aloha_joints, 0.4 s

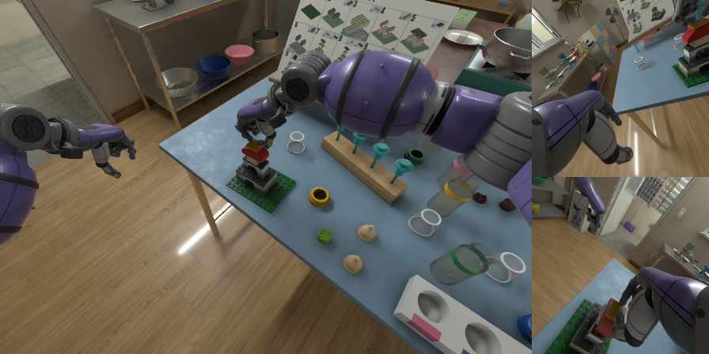R joints 100 24 -86 82 74 -50 5, 576 26 913, 0 0 -100, 59 81 0, 6, tips 18 31 107, 19 59 108, 6 43 74, -10 40 66. L joints 43 43 -3 99 50 -75 -6, 531 340 888, 0 0 -100, -97 26 0, 27, tips 14 -18 124, 15 -76 125, 7 -43 74, -10 -41 66. Torso joints 440. Base. Head 0 52. Camera 158 0 1316, 61 0 -79, 0 -100 0
[0.747, 0.754, -0.059, 1.725, 0.872, -1.307, -0.100, 0.28, 0.014, -0.018, 0.124, 0.015, -0.076, 0.125, 0.007, -0.043, 0.074, -0.010, -0.041, 0.066, 1.752, 0.426, -1.493, 1.435, 1.292, -0.864, 0.086, 0.06, 0.018, 0.031, 0.107, 0.019, 0.059, 0.108, 0.006, 0.043, 0.074, -0.010, 0.040, 0.066, 0.440, 0.000, 0.000, 0.000, 0.001, 0.908]

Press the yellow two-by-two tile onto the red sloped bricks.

[0.747, 0.754, -0.059, 1.724, 0.872, -1.307, -0.101, 0.28, 0.014, -0.017, 0.124, 0.015, -0.076, 0.125, 0.007, -0.043, 0.074, -0.010, -0.041, 0.065, 1.741, 0.420, -1.494, 1.422, 1.294, -0.855, 0.067, 0.03, 0.018, 0.034, 0.107, 0.019, 0.060, 0.108, 0.006, 0.043, 0.074, -0.010, 0.040, 0.067, 0.440, 0.000, 0.000, 0.000, -0.001, 0.906]
